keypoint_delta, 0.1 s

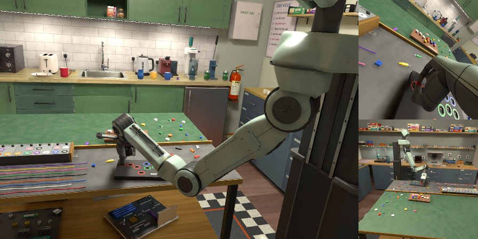R -207 600 1131, 0 100 0, 0 0 100, 3, tips 23 39 129, 24 70 131, 8 54 75, -14 51 68. Base. Camera 630, 2 31 95, 100 -7 0

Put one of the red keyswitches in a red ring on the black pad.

R500502500500500504500500495t501504499i501497498m500500500r500500500 B500500500
